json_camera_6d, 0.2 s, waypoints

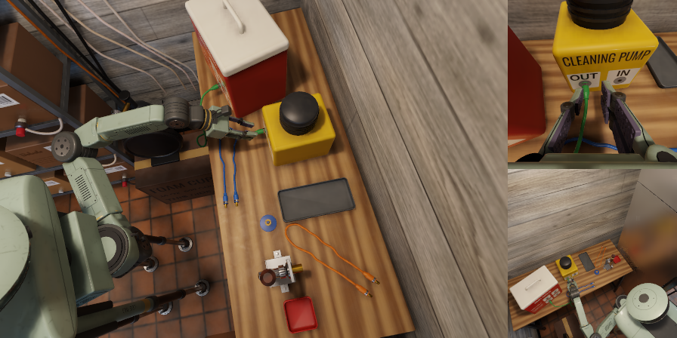R -16 -131 881, 82 11 56, 10 94 -33, 30. Base. Camera 1767, -9 -33 -94
{"arm": {"position": [-0.016, -0.131, 0.881], "rotation": [0.564, -0.328, -0.758, 0.100, 0.938, -0.331], "gripper": 0.030}, "base": [0.000, 0.000, 0.000]}

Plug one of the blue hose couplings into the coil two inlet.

{"arm": {"position": [-0.027, -0.114, 0.842], "rotation": [0.557, -0.196, -0.807, -0.135, 0.938, -0.321], "gripper": 0.030}, "base": [0.000, 0.000, 0.000]}
